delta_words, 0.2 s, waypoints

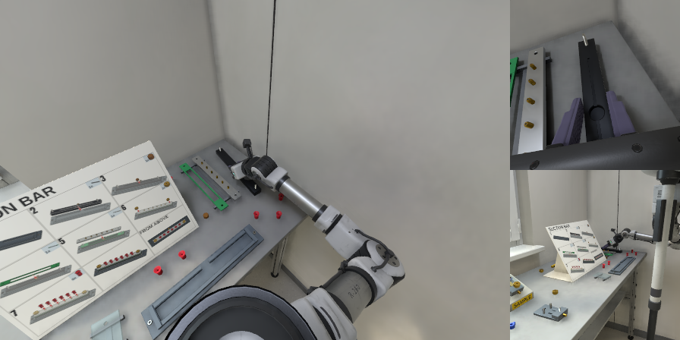R -78 572 579, -48 59 65, 81 1 59, 32. Base. Head -9 46. Camera 598, 0 72 70, 100 0 0

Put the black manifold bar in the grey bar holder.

R right 1 up 15 near 3 tipaway 0 close 32
